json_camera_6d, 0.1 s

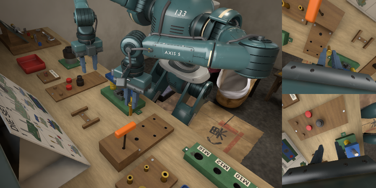R -215 -108 849, -6 79 61, 81 -31 49, 38. L -33 30 674, -7 79 61, -84 -37 39, 17. Base. Camera 573, 7 -79 -61
{"right": {"position": [-0.215, -0.108, 0.849], "rotation": [-0.580, -0.527, 0.621, 0.812, -0.314, 0.492], "gripper": 0.038}, "left": {"position": [-0.033, 0.030, 0.674], "rotation": [-0.535, 0.485, -0.692, -0.842, -0.374, 0.390], "gripper": 0.017}, "base": [0.000, 0.000, 0.000]}

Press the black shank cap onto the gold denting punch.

{"right": {"position": [-0.254, -0.105, 0.884], "rotation": [-0.544, -0.546, 0.638, 0.836, -0.287, 0.467], "gripper": 0.038}, "left": {"position": [-0.052, -0.024, 0.694], "rotation": [-0.283, 0.569, -0.772, -0.957, -0.225, 0.184], "gripper": 0.000}, "base": [0.000, 0.000, 0.000]}
